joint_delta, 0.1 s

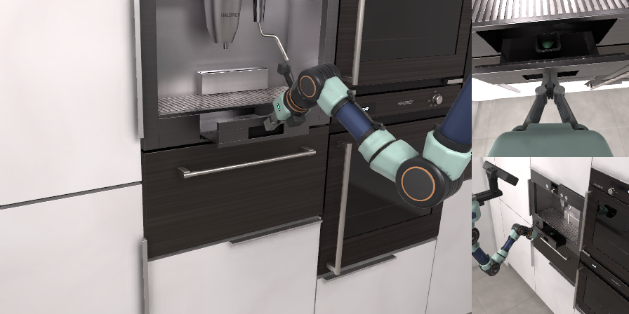R joints -14 13 113 -14 -73 -166, 558 79 1136, 80 -4 -59, -6 -100 0, 0. Torso joints 424. Base. Camera -511 846 1473, 81 -50 -31, -52 -85 2

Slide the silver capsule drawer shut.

R512555415506542498500 B500500500
